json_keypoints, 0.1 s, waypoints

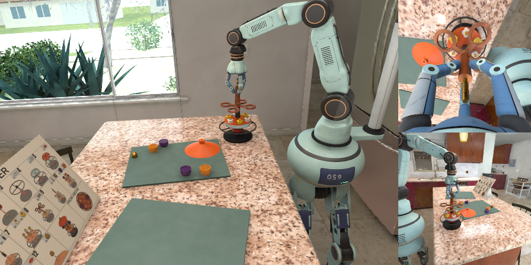R -216 -397 1163, 0 0 -100, 30 96 0, 19, tips 0 -17 146, 16 9 146, -15 9 146. Base. Camera 1160 -528 1590, -91 -4 -42, -2 100 -6
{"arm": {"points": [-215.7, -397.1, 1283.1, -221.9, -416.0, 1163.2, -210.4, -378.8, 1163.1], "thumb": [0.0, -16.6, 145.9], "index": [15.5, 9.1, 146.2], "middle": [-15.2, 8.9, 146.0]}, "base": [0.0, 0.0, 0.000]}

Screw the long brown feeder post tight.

{"arm": {"points": [-215.8, -397.1, 1283.3, -220.8, -408.2, 1163.3, -212.0, -386.3, 1163.3], "thumb": [0.0, -10.0, 143.0], "index": [5.4, 5.1, 141.2], "middle": [-6.1, 3.1, 141.9]}, "base": [-0.2, 0.0, 0.000]}
